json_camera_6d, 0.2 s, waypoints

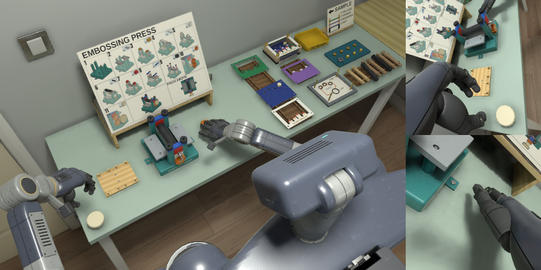R 56 39 1364, 0 59 81, -52 -69 50, 30, tips 55 104 74, 27 144 97, 4 154 101, -17 145 97, -40 122 85. L -340 175 1013, 0 59 81, -48 71 -51, 33, tips 15 -23 124, 24 -71 126, 6 -71 126, -10 -40 66, -22 -39 59. Base. Camera 1124, 0 -59 -81
{"right": {"position": [0.056, 0.039, 1.364], "rotation": [-0.856, 0.416, -0.306, -0.516, -0.693, 0.504], "gripper": 0.030, "thumb": [0.055, 0.104, 0.074], "index": [0.027, 0.144, 0.097], "middle": [0.004, 0.154, 0.101], "ring": [-0.017, 0.145, 0.097], "little": [-0.040, 0.122, 0.085]}, "left": {"position": [-0.340, 0.175, 1.013], "rotation": [0.876, 0.388, -0.287, -0.483, 0.709, -0.514], "gripper": 0.033, "thumb": [0.015, -0.023, 0.124], "index": [0.024, -0.071, 0.126], "middle": [0.006, -0.071, 0.126], "ring": [-0.010, -0.040, 0.066], "little": [-0.022, -0.039, 0.059]}, "base": [0.000, 0.000, 0.000]}

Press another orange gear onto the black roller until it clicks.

{"right": {"position": [0.057, 0.041, 1.363], "rotation": [-0.856, 0.417, -0.305, -0.517, -0.689, 0.508], "gripper": 0.030, "thumb": [0.056, 0.104, 0.075], "index": [0.027, 0.143, 0.097], "middle": [0.004, 0.153, 0.103], "ring": [-0.017, 0.145, 0.097], "little": [-0.040, 0.123, 0.085]}, "left": {"position": [-0.340, 0.175, 1.013], "rotation": [0.876, 0.389, -0.286, -0.483, 0.709, -0.514], "gripper": 0.033, "thumb": [0.015, -0.023, 0.124], "index": [0.025, -0.071, 0.125], "middle": [0.006, -0.071, 0.126], "ring": [-0.010, -0.040, 0.066], "little": [-0.021, -0.039, 0.059]}, "base": [0.000, 0.000, 0.000]}
